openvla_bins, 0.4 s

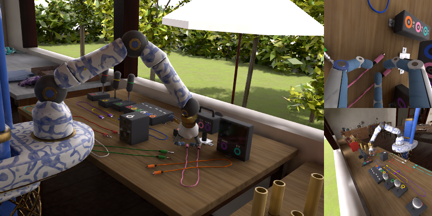R 115 158 1436, 2 64 77, 92 -32 23, 27, tips 0 -22 133, 19 11 133, -19 11 133. Base. Camera 1376, 5 -95 -31

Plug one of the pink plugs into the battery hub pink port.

128 138 140 127 123 125 49 128 128 128 128 128 128 128 128 128 128 128 128
